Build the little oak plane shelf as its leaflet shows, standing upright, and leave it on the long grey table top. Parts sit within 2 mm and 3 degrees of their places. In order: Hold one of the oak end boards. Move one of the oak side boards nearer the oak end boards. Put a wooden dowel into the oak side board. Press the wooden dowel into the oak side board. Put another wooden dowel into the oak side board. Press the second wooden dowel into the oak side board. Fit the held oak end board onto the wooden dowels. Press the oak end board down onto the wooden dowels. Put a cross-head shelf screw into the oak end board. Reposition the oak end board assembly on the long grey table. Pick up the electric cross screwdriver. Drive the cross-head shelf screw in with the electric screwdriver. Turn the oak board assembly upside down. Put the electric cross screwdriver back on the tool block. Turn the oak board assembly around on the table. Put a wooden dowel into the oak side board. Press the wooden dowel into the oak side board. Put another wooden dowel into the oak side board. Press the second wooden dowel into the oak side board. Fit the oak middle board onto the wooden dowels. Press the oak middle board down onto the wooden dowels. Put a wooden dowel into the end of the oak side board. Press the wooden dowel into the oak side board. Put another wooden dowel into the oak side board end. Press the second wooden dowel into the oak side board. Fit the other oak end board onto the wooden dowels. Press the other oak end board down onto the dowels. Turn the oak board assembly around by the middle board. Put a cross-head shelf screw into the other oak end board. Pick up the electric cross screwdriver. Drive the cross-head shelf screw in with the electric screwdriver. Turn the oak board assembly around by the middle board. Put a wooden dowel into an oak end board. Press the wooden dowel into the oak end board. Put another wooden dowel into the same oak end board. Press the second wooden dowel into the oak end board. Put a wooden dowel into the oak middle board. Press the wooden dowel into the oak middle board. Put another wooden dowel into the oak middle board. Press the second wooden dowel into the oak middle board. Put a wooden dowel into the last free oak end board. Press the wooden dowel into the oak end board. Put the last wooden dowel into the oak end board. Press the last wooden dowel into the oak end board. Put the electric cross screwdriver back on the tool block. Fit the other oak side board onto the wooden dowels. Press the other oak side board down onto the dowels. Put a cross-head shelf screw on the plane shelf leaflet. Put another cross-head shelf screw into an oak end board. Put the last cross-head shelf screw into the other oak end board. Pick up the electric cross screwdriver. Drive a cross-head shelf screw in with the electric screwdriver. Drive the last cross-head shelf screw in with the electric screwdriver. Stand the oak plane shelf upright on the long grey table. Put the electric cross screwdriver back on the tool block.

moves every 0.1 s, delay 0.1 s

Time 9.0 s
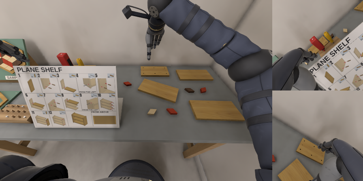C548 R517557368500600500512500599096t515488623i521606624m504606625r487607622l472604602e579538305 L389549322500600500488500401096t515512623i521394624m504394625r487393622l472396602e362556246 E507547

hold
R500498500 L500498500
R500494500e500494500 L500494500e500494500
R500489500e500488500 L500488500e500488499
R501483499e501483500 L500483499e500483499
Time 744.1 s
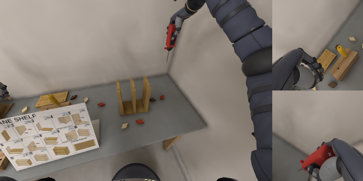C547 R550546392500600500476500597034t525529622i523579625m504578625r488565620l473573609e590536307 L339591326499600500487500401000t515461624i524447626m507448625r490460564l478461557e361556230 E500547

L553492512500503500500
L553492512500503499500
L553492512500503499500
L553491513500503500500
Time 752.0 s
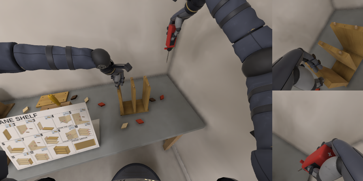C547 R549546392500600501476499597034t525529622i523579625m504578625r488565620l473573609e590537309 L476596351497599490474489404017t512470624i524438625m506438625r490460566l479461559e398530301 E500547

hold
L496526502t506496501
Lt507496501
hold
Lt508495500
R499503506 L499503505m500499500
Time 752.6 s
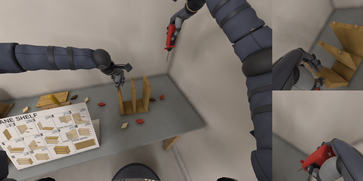C547 R550546392500600501476499597034t525529622i523579625m504578625r488565620l473573609e590537309 L476597351497599490474489404017t513470625i524438625m506438625r490460566l479461559e398530301 E500547

Lt508495500
hold
hold
Lt503490498
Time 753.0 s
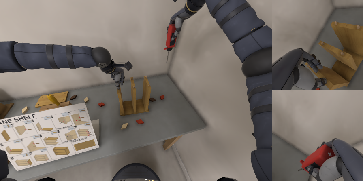C547 R550547392500600500476500597034t525529622i523579625m504578625r488565620l473573609e591537307 L476596350496599488474488404021t517474626i524438625m506437625r490460566l479461559e399529299 E500547

R499498497500501500500 L501501499t502490498
R493500487500503500500 L500488497501500499500t502491498
R486500475500506500500 L496473496t502491497
R481498463500508500500 L485466497502498499500t499498499e486486484
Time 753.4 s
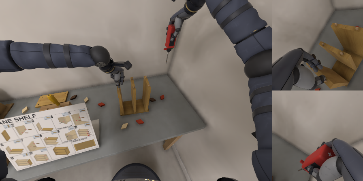C547 R547547387500600500479500598034t525529622i523579625m504578625r488565620l473573609e592537306 L475592349497599489474489404012t519465624i524438625m506437625r490460566l479461559e398528298 E500547

R478496457500509500500 L472469499502496499500t497504500e481489480
R479497461500508500500 L458481502502495500500t496506501
R483499472499506500500 L450492506503494500500
R491500487499503500500 L447496509503494499500
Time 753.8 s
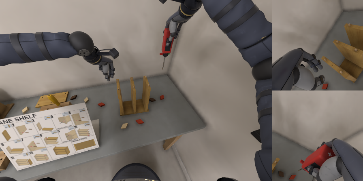C547 R539546371500600501491499600034t525529622i523579625m504578625r488565620l473573609e597538305 L461582351498600492480492402015t516468624i524438625m506437625r490460566l479461559e389525291 E500547

R498500497499501500500 L448496510503494500500e474510473
L449496508503493500500e478507473
L449495506503493500500
L448495506503494500500
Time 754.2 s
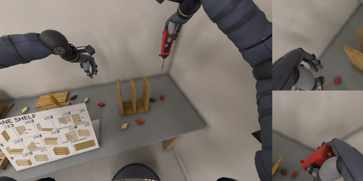C547 R537546369500600500493500600034t525529622i523579625m504578625r488565620l473573609e597538304 L438580354500600497490497401016t515469624i524438625m506437625r490460566l479461559e377530278 E500547

L449495507502494500500
L455496507502494500500
L466498505502495500500
L483499502
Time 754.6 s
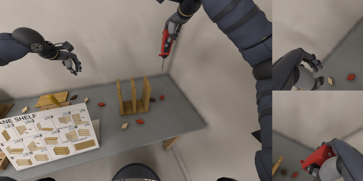C547 R538546369500600500493500600034t525529622i523579625m504578625r488565620l473573609e597538304 L418578357501600500499500400016t515469624i524438625m506437625r490460566l479461559e370535268 E500547

L496499500
hold
hold
B501500501
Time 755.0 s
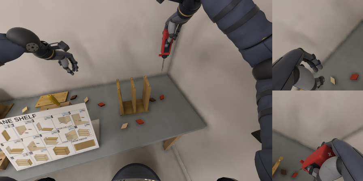C547 R537546369500600500493500600034t525529622i523579625m504578625r488565620l473573609e597538304 L415578358500600501500501400016t515469624i524438625m506437625r490460566l479461559e369536266 E500547

B509500505
B523500513
B536501522
R498503508 B546501529
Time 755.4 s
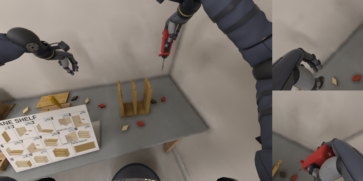C547 R537545369500600501493499600034t525529622i523579625m504578625r488565620l473573609e597538303 L415577358500600502500502400016t515469624i524438625m506437625r490460566l479461559e369536268 E500547

L497504506 B553502531
B555502532
B551502529
L500498496 B543501523
